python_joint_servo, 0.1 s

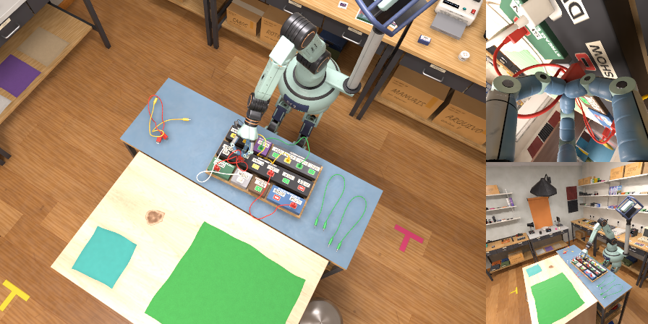R joints 14 16 131 138 28 91, 508 -58 91, 72 12 -68, -41 86 -29, 1, tips 0 -9 133, 4 3 131, -9 6 133. Torso joints 255. Base. Camera 1087 271 1626, -34 -18 -92, -52 85 2
arm.servo_j([0.247, 0.287, 2.288, 2.402, 0.487, 1.591])
arm.gripper.move(0.001)
arm.move_thumb(0.000, -0.009, 0.133)
arm.move_index(0.004, 0.003, 0.131)
arm.move_middle(-0.009, 0.006, 0.133)
torso.move(0.255)
base.move(0.000, 0.000, 0.000)

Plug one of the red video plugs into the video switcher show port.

arm.servo_j([0.204, 0.270, 2.313, 2.620, 0.455, 1.475])
arm.move_thumb(0.000, 0.000, 0.127)
arm.move_index(-0.004, -0.002, 0.124)
arm.move_middle(0.004, -0.002, 0.124)
